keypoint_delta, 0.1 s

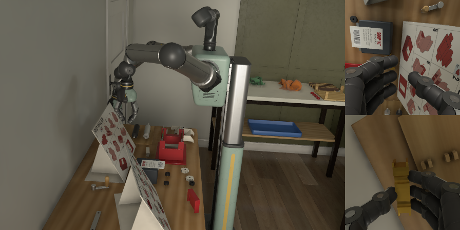R -338 830 2078, -20 98 6, 92 21 -33, 12, tips 0 -15 143, 23 15 146, 0 15 147, -23 15 147. L -180 602 1534, 1 100 1, -100 1 3, 14, tips 0 17 145, 23 -15 146, 0 -15 146, -23 -15 146. Base. Camera 909, 2 35 94, 100 -6 0

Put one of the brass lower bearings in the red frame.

R529474469523505507496498508t500532481i500479490m500478490r500479491 L500500500495500499504500499t500501500i500500500m500500500r500499500
